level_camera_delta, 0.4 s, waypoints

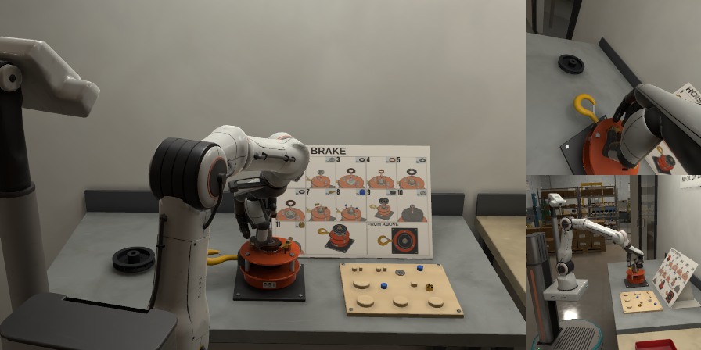R -29 716 1415, 0 100 0, -42 0 91, 7, tips 24 46 155, 25 88 157, 9 62 105, -14 57 94, -31 56 84. Base. Camera 1648, 0 36 93, 100 0 0

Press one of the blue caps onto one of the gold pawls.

R531437494500500500501t500499499i500499500m499500499r500500500l500500500 B500500500
